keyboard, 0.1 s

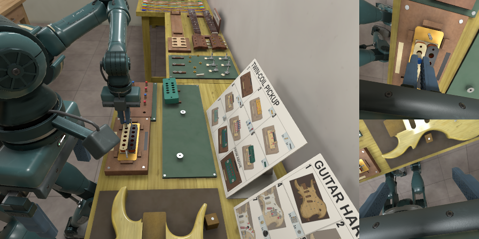R -148 307 177, 0 100 0, -7 0 -100, 110. L -154 529 559, 0 100 0, 100 0 5, 7. Base. Camera 1471, 3 68 73, 100 -5 0

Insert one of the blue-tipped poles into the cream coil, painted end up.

L> f2 q1 x7
